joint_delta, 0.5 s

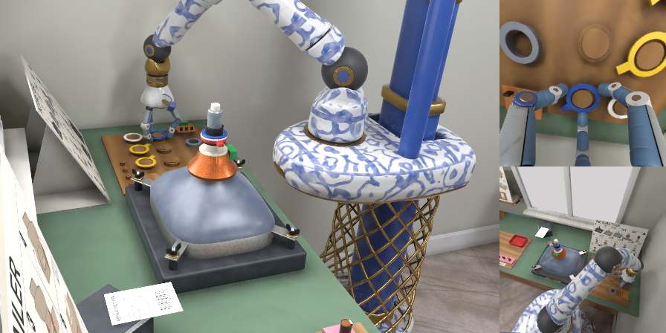R joints 34 48 -11 93 12 40 -31, 439 -333 18, 0 0 -100, 94 -33 0, 52, tips 0 -34 147, 30 17 147, -29 17 147. Torso joints 495. Base. Camera 819 1152 711, -37 -81 -46, -92 38 8

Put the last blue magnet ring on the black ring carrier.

R489436498518480544488483t500505499i493496498m506496498
